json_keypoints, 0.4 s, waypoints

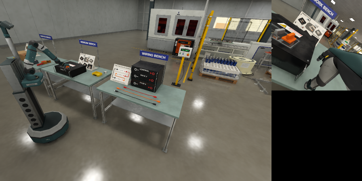R 468 327 976, 7 18 -98, 87 47 15, 55, tips 15 -1 124, 15 94 125, 6 44 74. Base. Camera 663 -1863 1804, 39 76 -53, 90 -42 6
{"arm": {"points": [459.8, 305.1, 1093.4, 435.3, 309.0, 970.1, 500.6, 344.3, 981.1], "thumb": [15.2, -0.9, 124.4], "index": [15.0, 94.5, 125.4], "middle": [6.0, 43.7, 74.3]}, "base": [0.0, 0.0, 0.000]}

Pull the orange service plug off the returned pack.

{"arm": {"points": [443.9, 398.6, 1135.5, 410.2, 396.3, 1014.4, 471.0, 439.5, 1019.8], "thumb": [15.3, -1.0, 124.3], "index": [15.2, 93.8, 125.2], "middle": [6.0, 43.7, 74.4]}}
